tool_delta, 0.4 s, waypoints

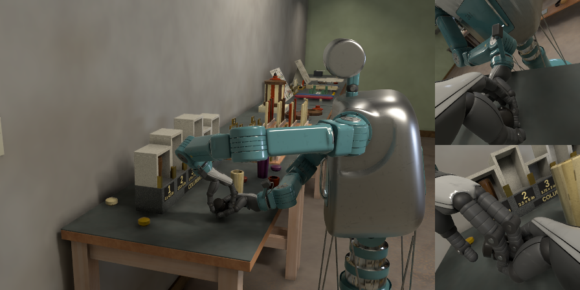R 13 588 1400, -79 39 -48, -52 -2 85, 5, tips 16 40 122, 22 63 125, 5 56 123. L 19 553 1380, 1 100 -1, -86 0 -50, 51, tips 15 -15 124, 21 -77 125, 7 -84 126. Base. Camera 612, 0 25 97, 100 -1 0

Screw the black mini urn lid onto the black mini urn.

R502493499500500500495t501505498i499489497m500499500 L494500500501499409495t501500500i500499500m495512499 B500500500
